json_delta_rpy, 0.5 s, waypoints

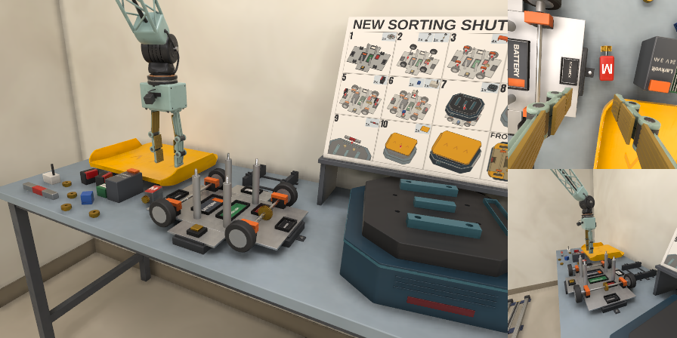R 898 247 143, 1 -1 -100, 2 100 -1, 72. Base. Camera 52 -495 510, 84 42 -34, 46 -89 3

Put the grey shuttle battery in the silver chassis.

{"arm": {"position": {"x": -70.8, "y": 134.9, "z": -23.3}, "rotation": {"roll": 0.3, "pitch": 1.0, "yaw": -0.6}}, "base": {"forward": -0.1, "left": 0.0, "turn_left": 0.0}}
